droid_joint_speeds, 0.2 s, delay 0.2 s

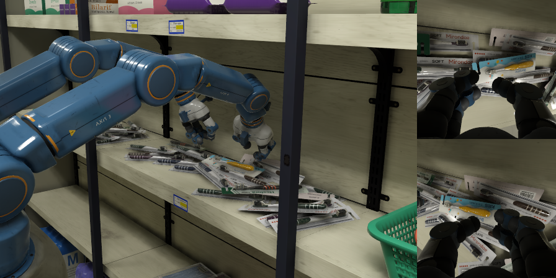R joints -12 62 -16 48 26 43 63, 741 -38 107, 47 43 -77, 34 -89 -29, 19, tips 0 -21 113, 15 20 115, -15 20 115. L joints -15 61 -37 49 33 54 79, 721 146 106, 39 -24 -89, 4 -96 28, 17, tips 0 20 113, 15 -20 116, -15 -20 116. Torso joints 287. Camera -142 -961 449, 60 76 -24, 79 -62 0

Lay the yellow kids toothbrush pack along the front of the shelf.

[0.02, 0.11, -0.01, -0.21, -0.01, 0.10, 0.05, 0.76, 0.000, 0.000, 0.000, 0.000, 0.000, 0.000, 0.000, 0.000, 0.000, 0.04, 0.10, 0.00, -0.21, -0.01, 0.08, 0.08, 0.76, 0.000, 0.000, 0.000, 0.000, 0.000, 0.000, 0.000, 0.000, 0.000, 0.000]
